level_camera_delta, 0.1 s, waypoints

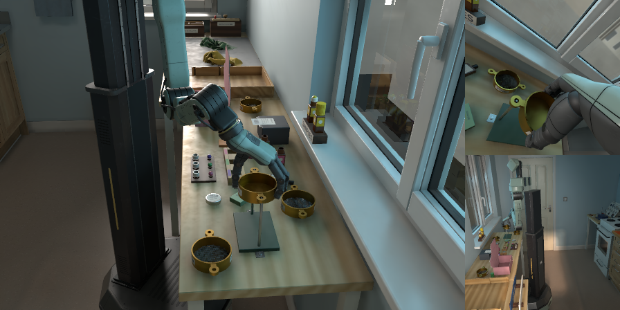R 75 611 952, -1 100 -2, 98 1 -18, 99, tips 20 0 149, 27 119 151, 5 116 150, -16 114 146. Base. Camera 770, 1 48 88, 100 -2 0

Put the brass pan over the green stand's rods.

R500508500503497500486t501514501i499492502m500495500r500500500 B500500499
